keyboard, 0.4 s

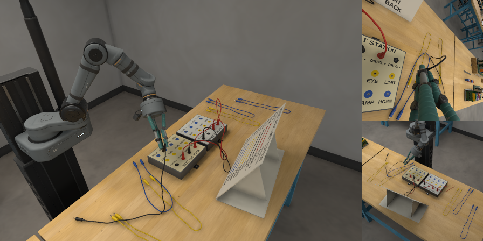R -114 671 806, 23 70 -68, 40 -70 -59, 14. Base. Camera 832, -3 56 83, 100 5 0

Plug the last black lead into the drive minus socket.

> d32 f48 w18 k8 q3 l11 x14
